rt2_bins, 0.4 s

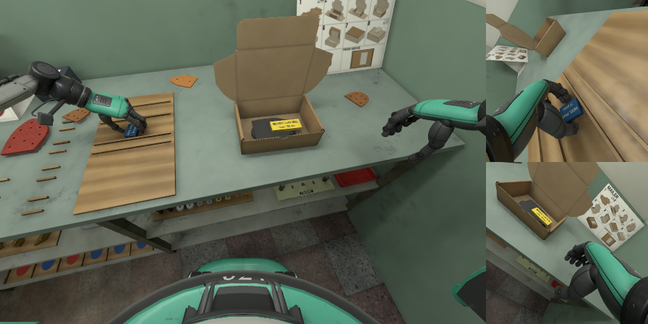R 387 -359 150, 0 0 -100, 95 30 0, 60, tips 15 9 124, 21 85 126, 4 84 125, -13 85 122, -27 87 109. L 551 372 25, 14 -2 -99, -7 100 -3, 52, tips 15 -13 124, 24 -80 125, 7 -80 125, -10 -40 66, -22 -39 59. Base. Head 0 50. Camera 122 -1 477, 55 0 -83, 0 -100 0

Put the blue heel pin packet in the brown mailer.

0 128 128 128 128 128 128 95 128 128 128 128 128 128 128 128 128 128 128 128 128 128 128 128 128 130 128 128 128 127 129 126 128 128 130 128 128 130 128 128 128 128 128 128 128 128 128 128 128 128
